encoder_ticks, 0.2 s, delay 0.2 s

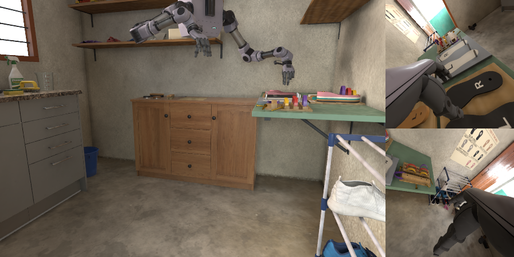R joints 0 60 127 -135 76 -147, 411 -311 1143, 0 0 -100, 100 0 0, 96, tips 15 -12 123, 26 105 124, 5 106 125, -16 106 122, -40 102 103. L joints 2 39 95 66 -69 -47, 459 411 970, 1 -1 -100, -69 72 -1, 79, tips 15 0 125, 25 -93 125, 5 -94 125, -11 -40 66, -27 -38 59. Torso joints 628. Base. Camera 1559 -1218 1049, -79 58 -22, 59 81 0
2046,2726,3498,513,2916,372,96,15,-12,123,26,105,124,5,106,125,-16,106,122,-40,102,103,2074,2491,3124,2797,1264,1512,79,15,0,125,25,-93,125,5,-94,125,-11,-40,66,-27,-38,59,628,0,0,2048

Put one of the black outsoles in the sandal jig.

2048,2724,3498,511,2920,370,96,15,-12,123,26,105,124,5,106,125,-16,106,122,-40,102,103,2074,2492,3124,2799,1266,1512,79,15,1,125,24,-93,125,5,-94,125,-11,-40,66,-27,-38,59,628,-11,-2,2022
